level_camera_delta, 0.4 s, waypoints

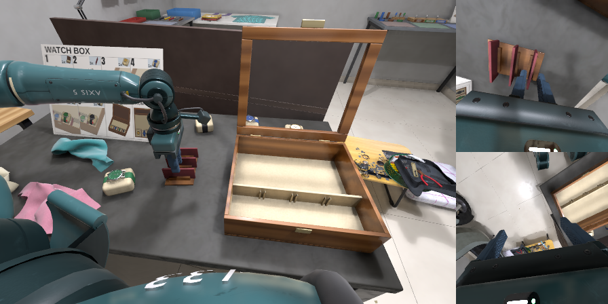R 411 75 118, 0 100 0, -91 0 43, 110. L -137 373 355, 0 100 0, 2 0 -100, 23. Base. Head 25 43. Camera 439, 0 68 73, 100 0 0

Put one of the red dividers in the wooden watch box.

L500531500500500500510 B500500500
